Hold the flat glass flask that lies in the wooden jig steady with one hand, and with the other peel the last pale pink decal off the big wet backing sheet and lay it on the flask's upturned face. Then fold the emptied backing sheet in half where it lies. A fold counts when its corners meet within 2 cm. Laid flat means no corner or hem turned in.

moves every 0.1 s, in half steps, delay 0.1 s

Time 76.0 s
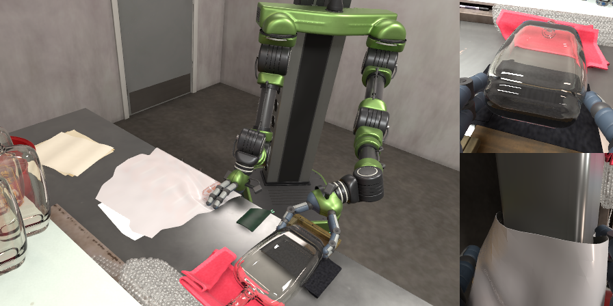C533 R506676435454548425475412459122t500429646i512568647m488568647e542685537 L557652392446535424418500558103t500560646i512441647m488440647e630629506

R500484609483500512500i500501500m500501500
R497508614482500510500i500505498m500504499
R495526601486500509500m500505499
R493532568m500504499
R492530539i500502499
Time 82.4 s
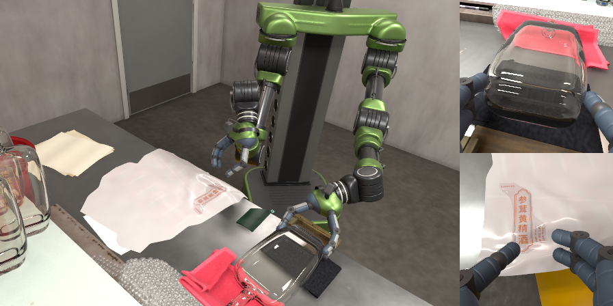C533 R506647451456582464433496574034t500474645i512525646m488525646e532676523 L557652392446535424418500558103t500560646i512441647m488440647e630629506

R484508470522522470500
R483512468528520470500
R483516466531518471500
R483518468531516471500
R482520470531516471500
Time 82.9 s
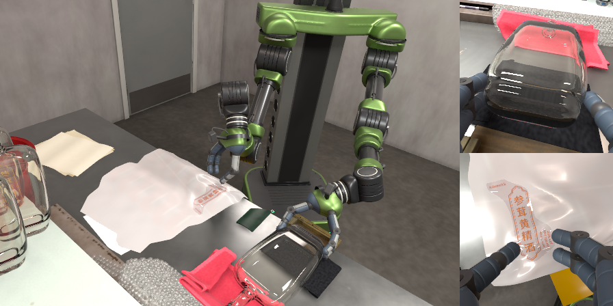C533 R503649445470594485445496584034t500474645i512525646m488525646e527667514 L557652392446535424418500558103t500560646i512441647m488440647e630629506

R486516477522514476500
R491508486514508485500
hold
hold
hold
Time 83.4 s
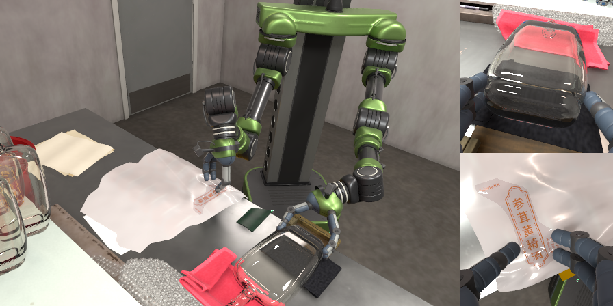C533 R501652441484599501451491587034t500474645i512525646m488525646e523660509 L557652392446535424418500558103t500560646i512441647m488440647e630629506

hold
R501512504
R499524504
R498534507
R498534507
R499530504
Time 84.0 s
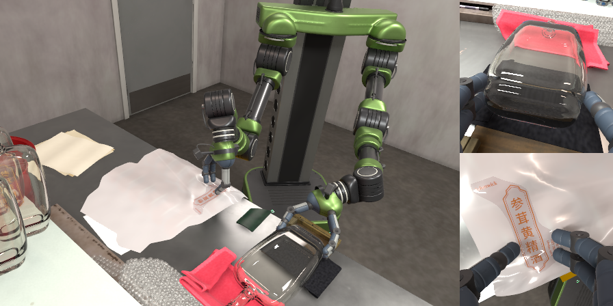C533 R501655441484599501451491587034t500474645i512525646m488525646e523662510 L557652392446535424418500558103t500560646i512441647m488440647e630629506

R499522504
R501514502
hold
Rt500500501
hold
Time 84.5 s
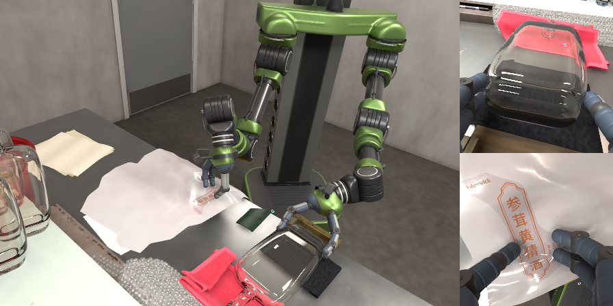C533 R500659441484599500451492587033t500474645i512525646m488525646e524664512 L557652392446535424418500558103t500560646i512441647m488440647e630629506

hold
R499508503510500505500
R501508502516500510500
R501508502516500510500t500499501
hold
Rt500498501
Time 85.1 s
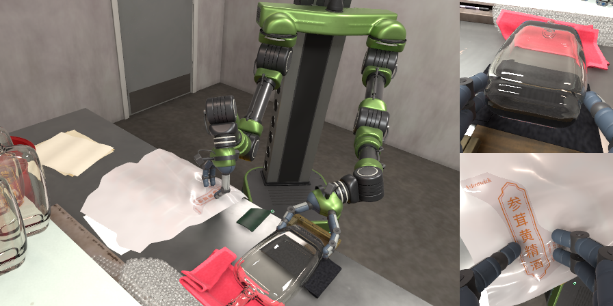C533 R501658441481598505451486586033t500475645i512525646m488525646e524662511 L557652392446535424418500558103t500560646i512441647m488440647e630629506

hold
hold
R499510504498500494500t500498502
R497508505492500490500
R497508505492502490500
hold
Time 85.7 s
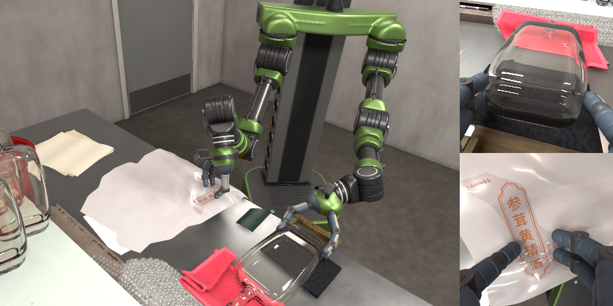C533 R500659441484599502451490587033t500474646i512525646m488525646e524663511 L557652392446535424418500558103t500560646i512441647m488440647e630629506

hold
hold
R501506502t500505500i500496500m500496500
Rt500506499i500495500
Rt500507499m500496500
Ri500495500m500496500
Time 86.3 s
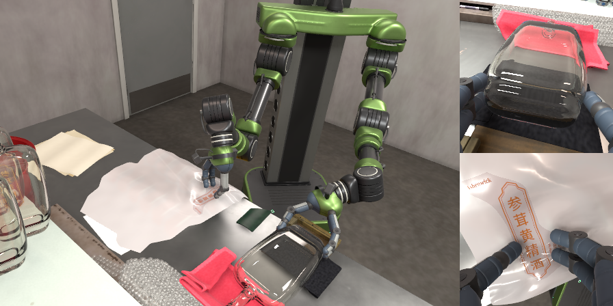C533 R501659441486599501451492587029t500476646i512522647m488523646e523663512 L557652392446535424418500558103t500560646i512441647m488440647e630629506

Rm500496500
Ri500498500m500499500
Rt500506499i500496499m500496499
Rt500509497i500494498m500494498
hold
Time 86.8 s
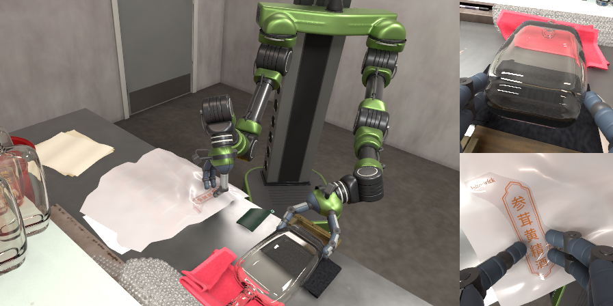C533 R500659441486599501452492587019t500482645i512517646m488519646e523663512 L557652392446535424418500558103t500560646i512441647m488440647e630629506

Rt500506498i500496499m500495499
Rt500502500m500498500
Rt500499501i500500501
Rt500497502i500502501m500502501
Rm500501501
hold
Rt500497502m500501501
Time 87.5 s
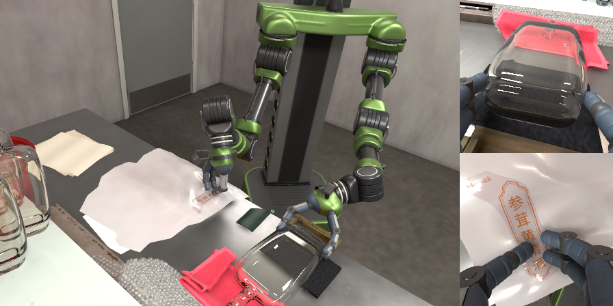C533 R500659442485599502452491587008t500488644i512514646m488514646e523664512 L557652392446535424418500558103t500560646i512441647m488440647e630629506

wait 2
Ri500500501
R502502499503502501500
R502504499511508503500
R503504497514510504500
R504504494
R506504494507504502500t500492501i500503500m500502500
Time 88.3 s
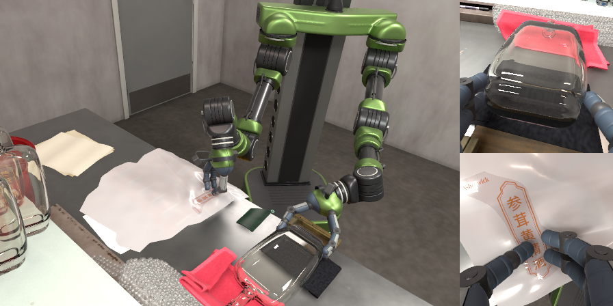C533 R500659441485599507455487588008t500489644i512514647m488515646e524662511 L557652392446535424418500558103t500560646i512441647m488440647e630629506

R506504494503502501500t500490502
R508504493t500488503
R508504491t500489503
R508504491t500489503
R508506491t500489503
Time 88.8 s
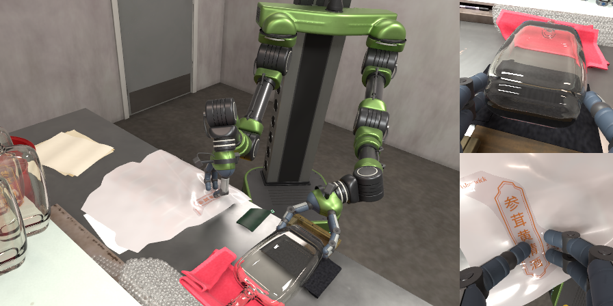C533 R501659440484598509456485589015t500485644i512517647m488517646e525661509 L557652392446535424418500558103t500560646i512441647m488440647e630629506

R506506494
Rt500490503
hold
Rt500490504
hold
hold
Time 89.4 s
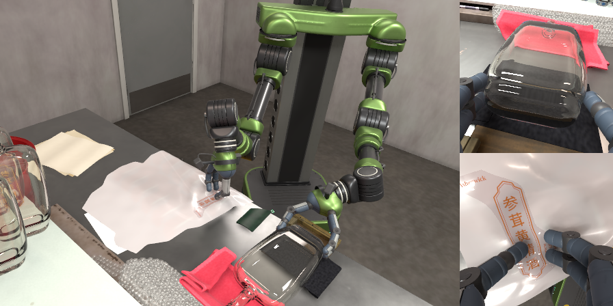C533 R502659439484598509456485589017t500482645i512517647m488517646e525660508 L557652392446535424418500558103t500560646i512441647m488440647e630629506

R503494501494490506500t500488503i500502500m500502500
R503480501487480513500t500478502i500511500m500511500
R501476502483472518500t500474501i500513500m500513500
R499476503479470519500t500482499
R496480501479468519500t500501498
